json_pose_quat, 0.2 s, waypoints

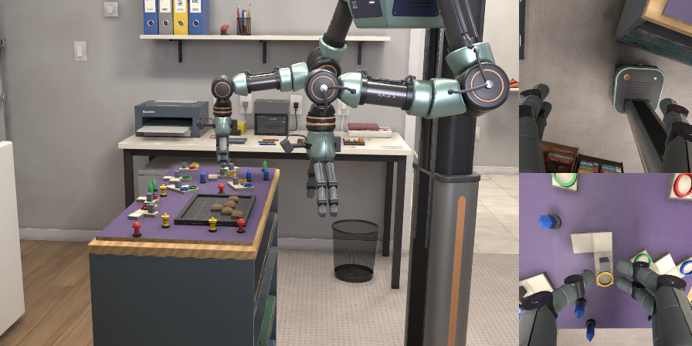R 430 -451 69, -1 -9 -100, -8 -99 9, 26, tips 0 -22 146, 12 21 147, -12 20 147. L 302 300 128, 0 0 -100, 0 -100 0, 126, tips 0 75 145, 12 -74 147, -12 -74 147. Base. Camera 622 1559 464, -15 -97 -21, -99 15 1
{"right": {"position": [0.430, -0.451, 0.069], "rotation": [0.045, 0.998, -0.038, -0.003], "gripper": 0.026, "thumb": [0.000, -0.022, 0.146], "index": [0.012, 0.021, 0.147], "middle": [-0.012, 0.020, 0.147]}, "left": {"position": [0.302, 0.300, 0.128], "rotation": [0.001, -1.000, 0.000, 0.001], "gripper": 0.126, "thumb": [0.000, 0.075, 0.145], "index": [0.012, -0.074, 0.147], "middle": [-0.012, -0.074, 0.147]}, "base": [0.000, 0.000, 0.000]}

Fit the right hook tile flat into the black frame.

{"right": {"position": [0.431, -0.451, 0.060], "rotation": [0.042, 0.998, -0.038, -0.001], "gripper": 0.020, "thumb": [0.000, -0.018, 0.146], "index": [0.012, 0.016, 0.147], "middle": [-0.012, 0.015, 0.147]}, "left": {"rotation": [0.000, -1.000, 0.000, 0.001]}}
